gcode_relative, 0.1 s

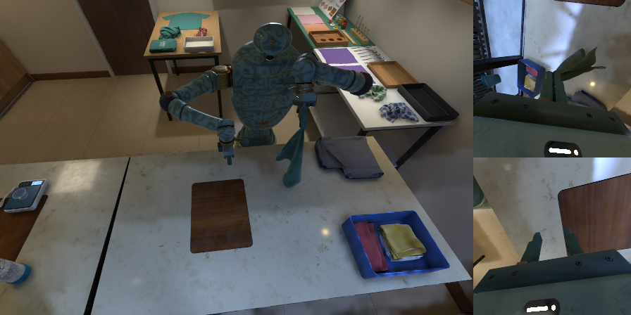R 463 -238 152, 0 4 -100, 100 2 0, 43. L 520 56 403, 55 1 -83, -83 -1 -55, 2. Base. Camera 1100 -263 981, -61 6 -79, 11 99 -1

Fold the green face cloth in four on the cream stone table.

T1 G91 G1 X2.9 Y7.2 Z2.7 A2.8 B0.1 C0.3 S42.7
T2 G91 G1 X0.0 Y0.0 Z0.0 A0.0 B0.0 C0.0 S0.0
